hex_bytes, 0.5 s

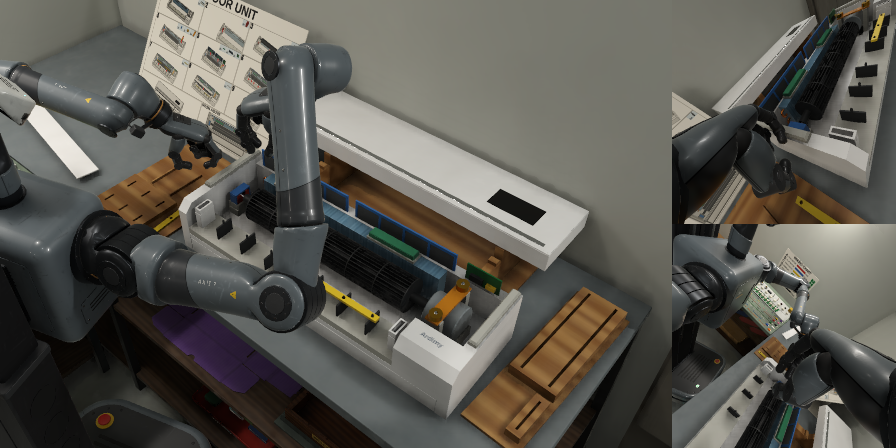R -130 770 992, -6 100 5, -87 -8 49, 15, tips 16 31 123, 25 63 125, 6 62 124, -13 40 67. L -303 1013 1233, 6 99 -9, -98 3 -22, 12, tips 17 -26 107, 26 -66 109, 6 -44 74, -13 -40 67. Base. Camera 1165, 0 69 72, 100 0 0

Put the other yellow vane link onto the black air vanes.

800800800800800800D748008008008008008008008008008008008005F695992677681FC7FDF3800800800800800800800800800800800800800800800
